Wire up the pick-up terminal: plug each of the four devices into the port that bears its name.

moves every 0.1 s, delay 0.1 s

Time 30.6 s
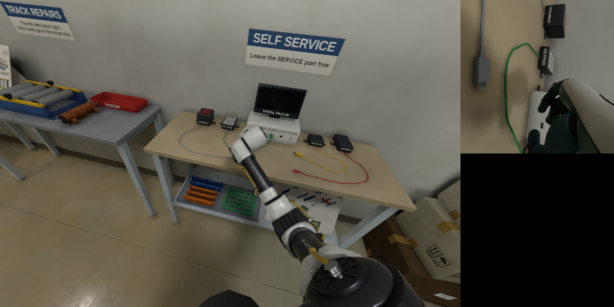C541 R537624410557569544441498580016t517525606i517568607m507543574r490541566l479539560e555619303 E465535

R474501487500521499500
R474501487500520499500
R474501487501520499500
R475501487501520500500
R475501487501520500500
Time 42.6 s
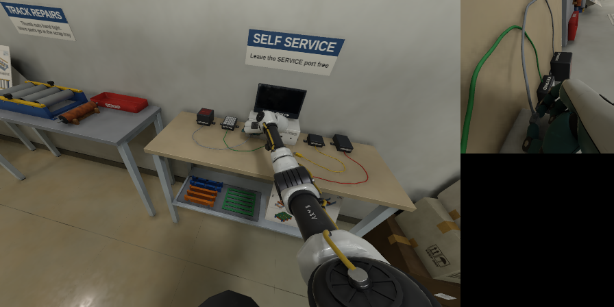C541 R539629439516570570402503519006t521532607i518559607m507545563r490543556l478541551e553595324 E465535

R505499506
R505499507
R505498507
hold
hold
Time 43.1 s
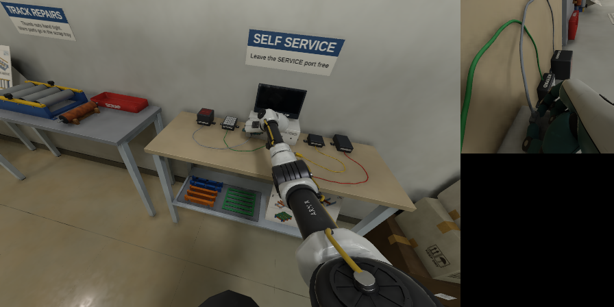C541 R541629441516570570402503519006t522532606i518560607m507545563r490543556l478541551e551590326 E465535

hold
R500496500501502501500t499510495i502490495
R497495497501504503500t500501500i500499500
Rt500498500i500502500
R497495496501502502500t500495501i499504500
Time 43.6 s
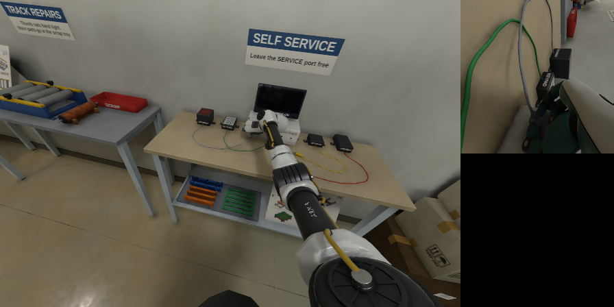C541 R540629441516570570402501522007t522531607i518560608m507545563r490543556l478541551e551592324 E465535

R497491495t500495500i500505500
R497488492i500503500
R497483484t500499499
R496483477t498501499i499501500m500499504r500498502l500499502
R495485474t497501500m500498507r500498506l500498505
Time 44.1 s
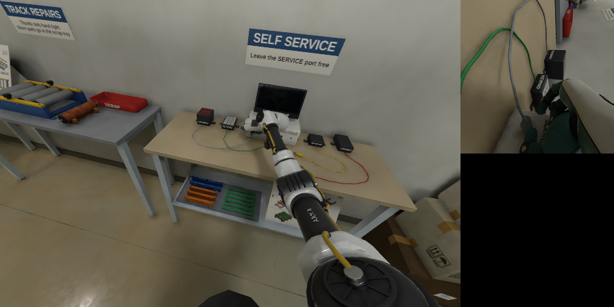C541 R539624437516569570403500523014t522526607i518565608m507545563r490543556l478541551e556597321 E465535

R495489478t497501500m500498507r500500505
R497494487t498501500i500501500m500500506r500500503
R498497494m500501504r500500502l501500502
Rt499500500m499501503r500500502
Rr500500502l500500502
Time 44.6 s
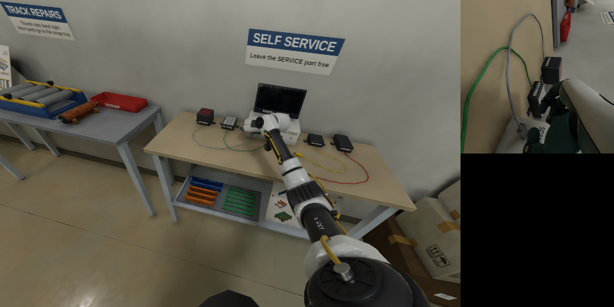C541 R537621430516569570403500523013t518527606i517566608m507544573r490541562l479539556e563602316 E465535

Rm500500501r500500502l500500502
R499497498499501501500r500500502
R498496498498503504500l501500502
R495495497495506507500r500499501
R493494497493508511500r500499501
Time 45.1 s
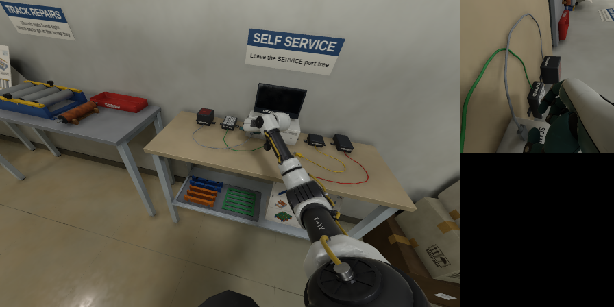C541 R536621430516571568403497525013t518527606i517567608m506544574r490541565l479539559e563602316 E465535

R490493496491509513500
R490492496491510514500
R490492496491510513500
R490492496490510514500
R489491496490510514500
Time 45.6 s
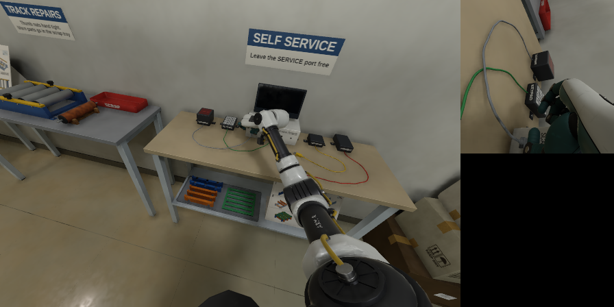C541 R532619428509583554411482542013t518527606i517567608m506544574r490540566l479539560e561601317 E465535

R490490496490510514500
R490490496490510513500
R490490496490510513500
R489490496490510513500
R490490496490510513500
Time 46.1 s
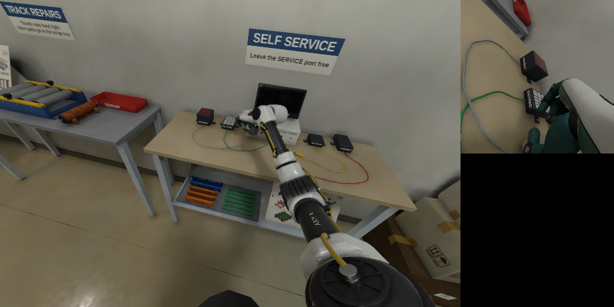C541 R526616426496592538425472560013t518527606i517567608m506544574r490540566l479539560e558600319 E465535

R490488497490510514500
R489488496490510514500
R489488496490510513500
R489488497490510513500
R490487497490510513500
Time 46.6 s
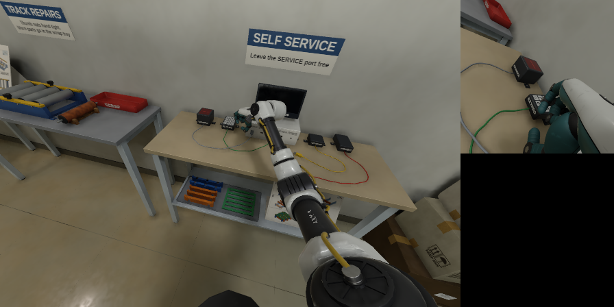C541 R521611425480595524444469577013t518527606i517567608m506544574r490540566l479539560e556598320 E465535

R490488497490510513500
R490487497490510513500
R490486498490510512500
R491487498491509511500
R492490498492507509500
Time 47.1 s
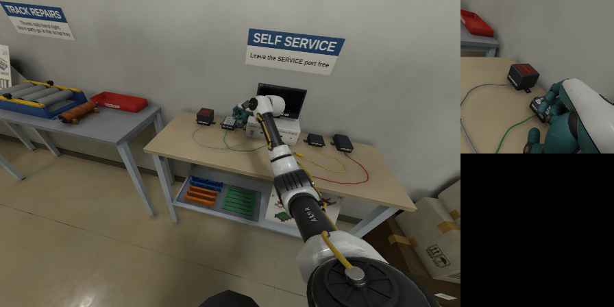C541 R515606424462592513465473590013t518527606i517567608m506544574r490540566l479539560e553597322 E465535

R495493498495505506500
hold
hold
R500498498
hold
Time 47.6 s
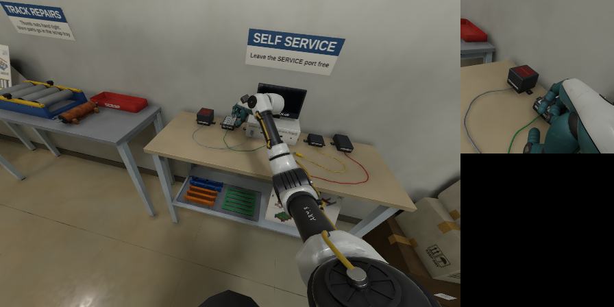C541 R513604424457590509472477593013t518527606i517567608m506544574r490540566l479539560e552596322 E465535

hold
B504502494
B510507484
B517512471
B524516460
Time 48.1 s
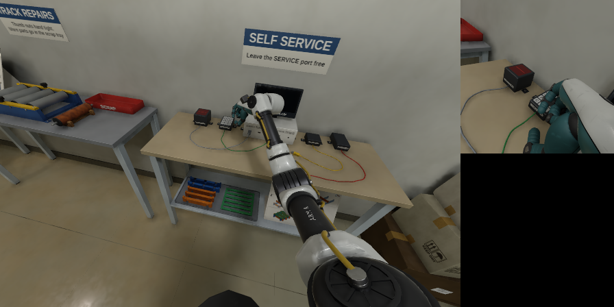C541 R513604424457590509472477593013t518527606i517567608m506544574r490540566l479539560e551596323 E465535

B531519450
B537522441
B542525433
B546527427
B548529423
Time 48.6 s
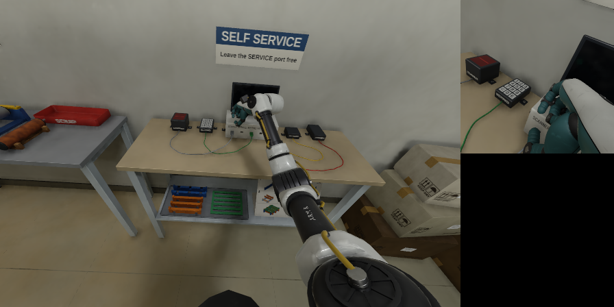C541 R513604424457590509472477593013t518527606i517567608m506544574r490540566l479539560e551596323 E465535

B549529422
B550529420
B549528422
B546527426
B543525431
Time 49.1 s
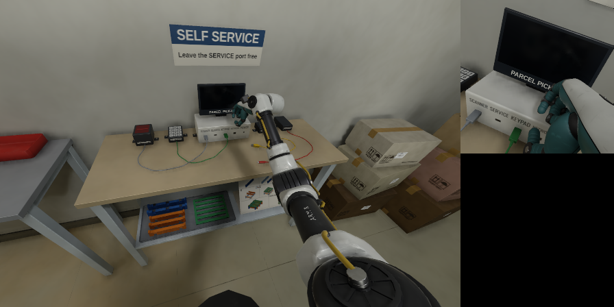C541 R513604424457590509472477593013t518527606i517567608m506544574r490540566l479539560e552596323 E465535

B538523439
B533521447
B526516457
B519512468
B512508480
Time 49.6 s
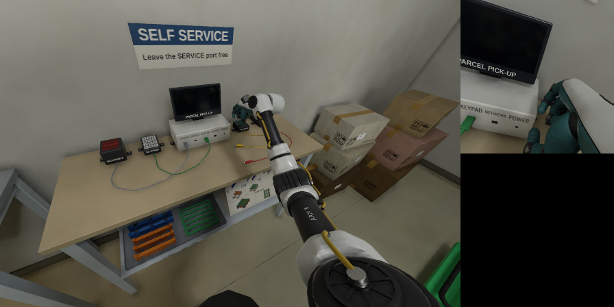C541 R514604424457590509472477593013t518527606i517567608m506544574r490540566l479539560e553596322 E465535

hold
hold
hold
hold
hold
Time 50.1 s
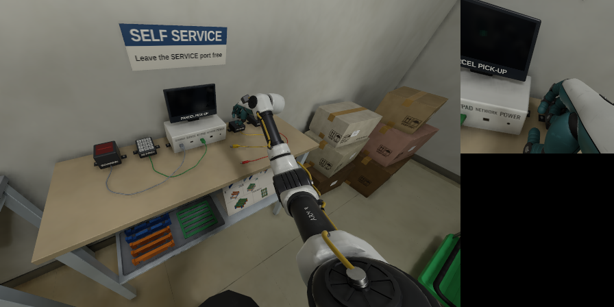C541 R513604424457590510472477593013t518527606i517567608m506544574r490540566l479539560e552596322 E465535

R503506498498501500500
R509515497495503500500
R516528496492504499500
R519535495490505499500
R522541495489506499500
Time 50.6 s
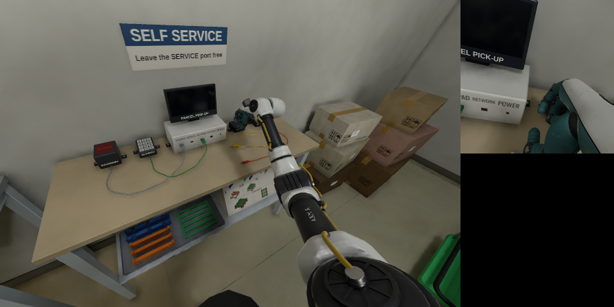C541 R517612423457590504476484596013t518527606i517567608m506544574r490540566l479539560e553597322 E465535

R522540495489506499500
R518532495491505499500
R513523496493504499500
R507511497
R502503498
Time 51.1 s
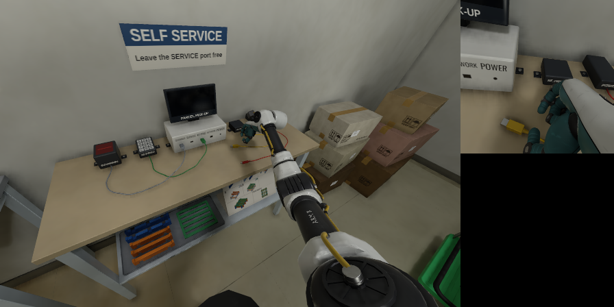C541 R526629421458591493484500599013t518527606i517567608m506544574r490540566l479539560e555598320 E465535

hold
hold
R494502497
R488508496
R482515495
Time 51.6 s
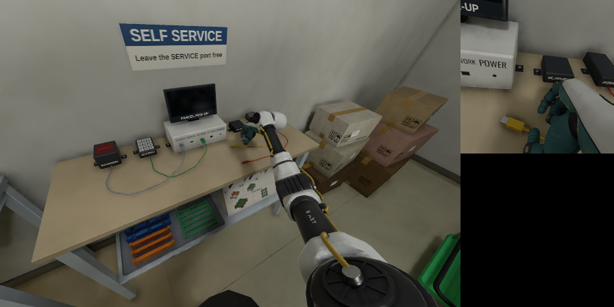C541 R525630421459591493484500599013t518527606i517567608m506544574r490540566l479539560e555599320 E465535

R480518495
R485518496
R492515497
R499510498
R500507498
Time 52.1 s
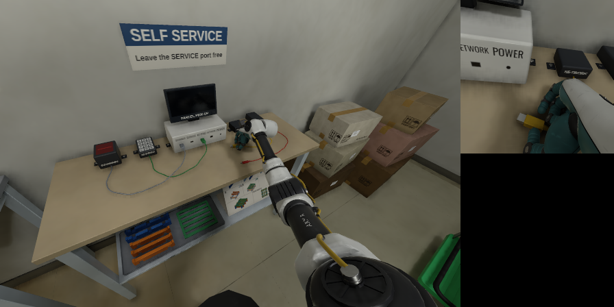C541 R519639420459591493484500599013t518527606i517567608m506544574r490540566l479539560e550603319 E465535

hold
R499499498
hold
hold
hold
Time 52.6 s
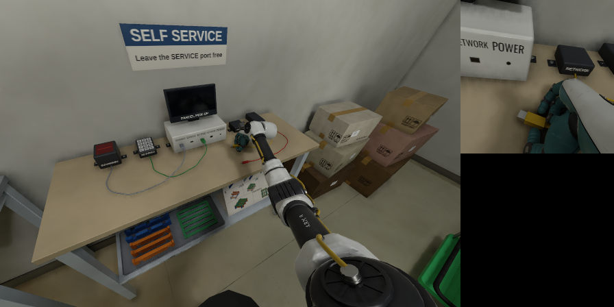C541 R519641420459591493484500599013t518527606i517567608m506544574r490540566l479539560e550603318 E465535

Rt500505500i501495500
hold
Ri501495500
Ri500495500
Rt500501500i500495500
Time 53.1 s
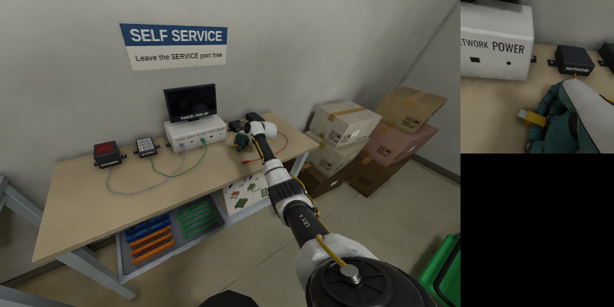C541 R519641420459591493484500599006t518532606i519561608m506544574r490540566l479539560e550603318 E465535

Ri499500500
Rt500502498i501497498m500500499r500500499l500500499
Rt501507496i502492495m500500497r500500497l500500497
Rt501509496i502490495
Rt500504498i501494497m500500497r500500497l501500497
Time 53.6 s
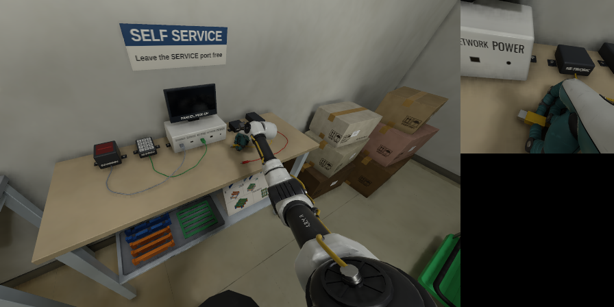C541 R519641420459591493484500599004t518533605i519559607m507544572r490540564l479539558e550603318 E465535

Rt500502499i500496498m500500497r500500497
Rm500500497l501501498
Rm500500497r500500497l500500498
Rm500500497l500500498
Rm500500497r500501497l500500498
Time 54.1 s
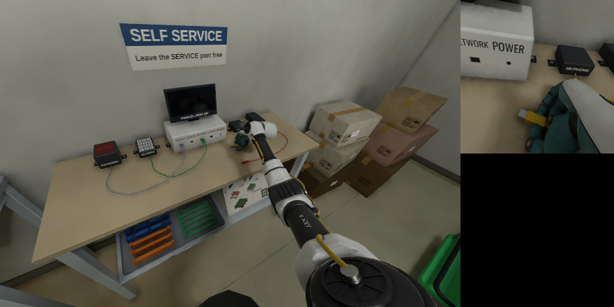C541 R519641420459591493484500599004t518533606i518559608m507544567r490540560l479540554e550603318 E465535

R500497498
R500492498m500500497l500501498
R500485498
R497479497500503500500m500501498r499501499l500501499
R494477496500506500500
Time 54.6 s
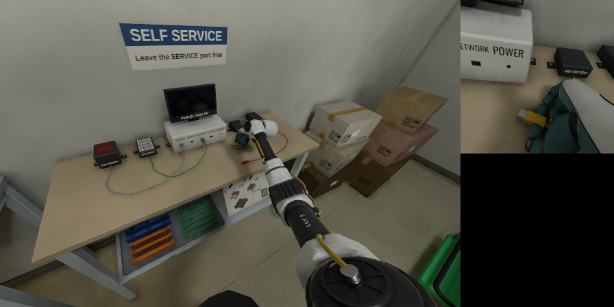C541 R519638420459591494484500599004t518533606i518559608m507544563r490541557l479541552e551603318 E465535

R491483493500511500500
R490489492500516500500r500501499l500501499
R488494491500520500500t499503498i501495497
R487494491500521500500t499504498i501493497r500501499
R485495491500520500500t500505497i502492496
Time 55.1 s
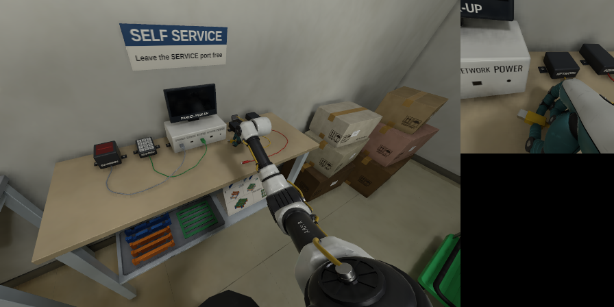C541 R514632417458591504509500600004t518533606i518559608m507545562r490542556l478542551e550608315 E465535

R486496491500520500500t500506497i502491495
R486496491500520500500t501508496i502490494
R486496491500520500500t500506497i501491495
R486496491500520500500t501508496i502490494
R485495491500520500500t500506497i501491495
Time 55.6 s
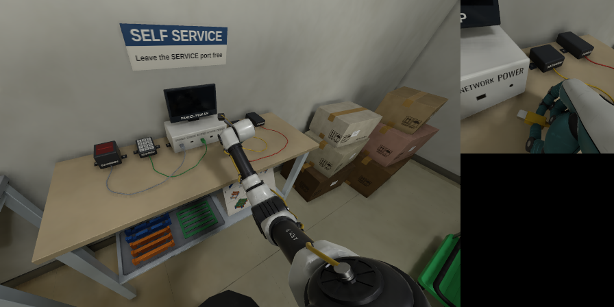C541 R508631414462591517542500591004t518533606i518559608m507545562r490543556l478542551e539615310 E465535

R485495491500520500500t501508496i502490494
R485495491500520500500t501509495i502489493
R486496491500520500500
R486496492500520500500t500508496i502490494
R486497493500520499500t500506497i502491495
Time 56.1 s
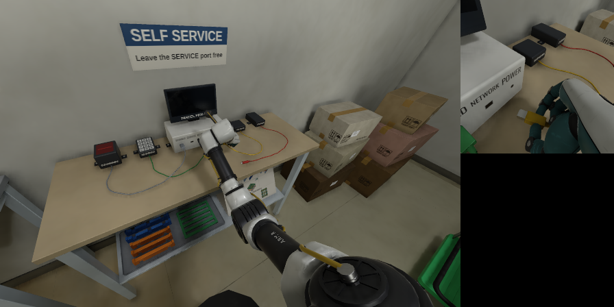C541 R501629411469590530570500572004t518533606i518559608m507545562r490543556l478542551e525616307 E465535

R486497494500520499500t500502498i501495497r500501500
R485499499500516499500
R485501504500511500500i500495497
R488504508500506500500
R491505509
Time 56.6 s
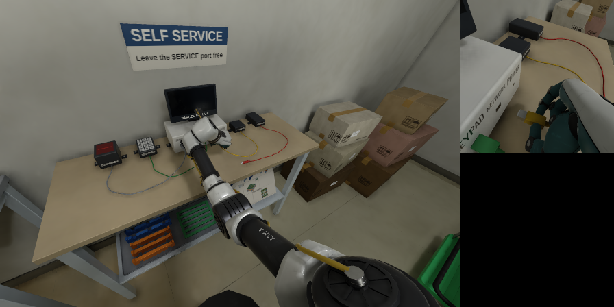C541 R495630411479591536586500551004t518533606i519559608m507545562r490543556l478542550e512610308 E465535

hold
hold
R500497499
hold
R500498499
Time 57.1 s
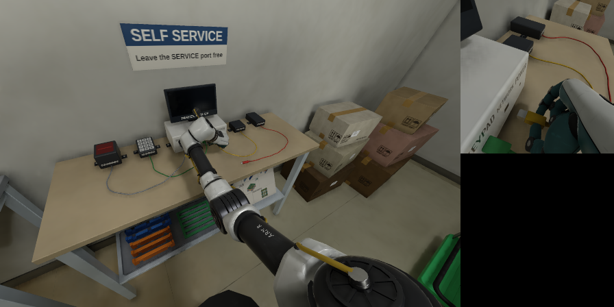C541 R493631413479591536587500550004t518533606i518559608m507545562r490543556l478542550e509607309 E465535

hold
hold
R500498499
hold
R500498499
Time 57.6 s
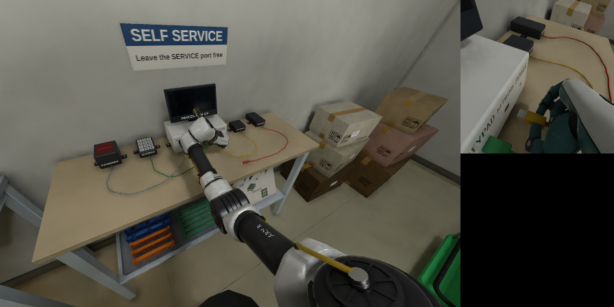C541 R493632413479591536587500550004t518533606i518559608m507545562r490543556l478542550e509607309 E465535

hold
hold
R499498502
R498497505
R496497507
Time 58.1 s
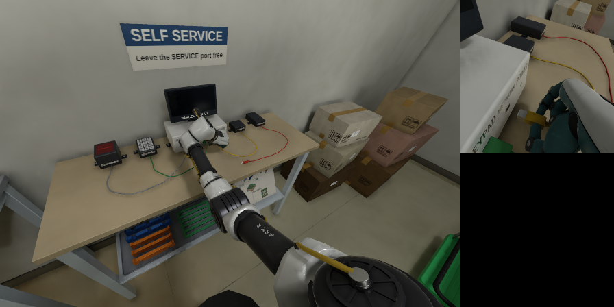C541 R493632414479591537587500550004t518533606i518559608m507545562r490543556l478542550e509606310 E465535

R495497507
R495497506t499501499
R496498505
R497498504
R497498503
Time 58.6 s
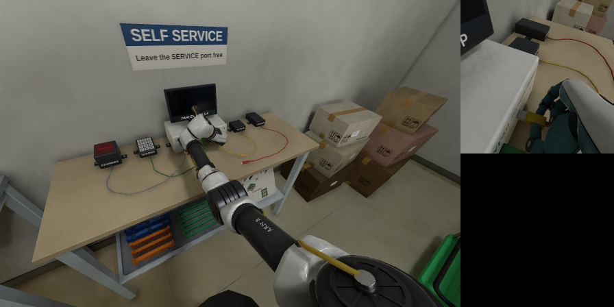C541 R491631418479591536587500550004t518533606i518559608m507545562r490543556l478542550e507601313 E465535

hold
Rt500502499i501494497
Rt501503498i501493496
Rt501505498i502492495
Rt501506497i502491494
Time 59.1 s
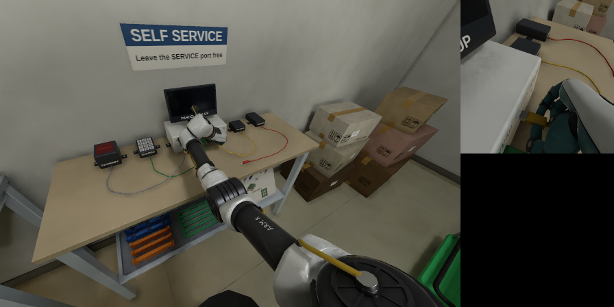C541 R490631419479591536587500550004t517533606i518559608m507545562r490543556l478542550e506600313 E465535

R499497500t502512494i503486491m500500501l500500501
R498497500t502516491i503483488
R496496501i504482488
R495496502t503518490i504480487l501500500
R493495504m500500499
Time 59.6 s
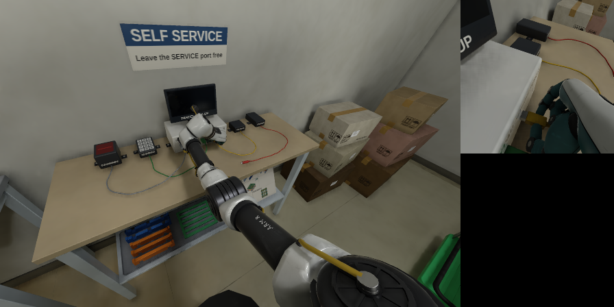C541 R490631419479591536587500550004t517534606i519559607m507545563r490543556l478542551e506599314 E465535

R493496504i504480487
R492496505
R492497505
R492496506
R493496505
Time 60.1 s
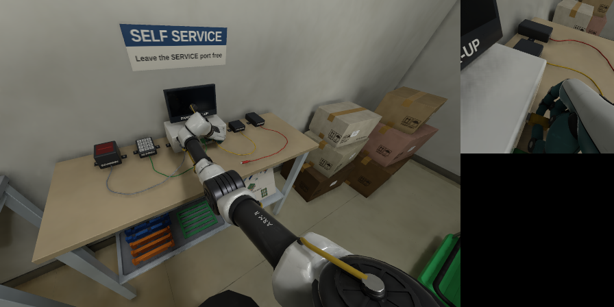C541 R488631422480591536587500549003t515534606i518560608m507545562r490543556l478542551e504595316 E465535

R493496504
hold
R495496501501499500500
hold
hold
